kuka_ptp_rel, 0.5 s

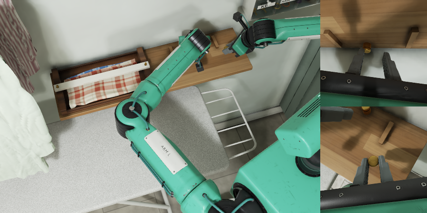R joints 85 62 -89 120 -116 63 45, 599 -252 1027, 51 18 -84, 33 -94 -1, 21. L joints 88 5 -93 78 -118 58 46, 704 -159 1026, 50 -34 -80, 58 81 2, 37. Torso joints 674. Base. Camera -41 532 2311, 40 -29 -87, -59 -81 0

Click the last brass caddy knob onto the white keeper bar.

R: PTP_REL {A1 -0.92, A2 4.44, A3 0.54, A4 6.64, A5 -2.66, A6 2.68, A7 5.56}
R: GRIP(0.0)
L: PTP_REL {A1 0.38, A2 -7.21, A3 -0.85, A4 -4.81, A5 -6.33, A6 7.70, A7 16.94}
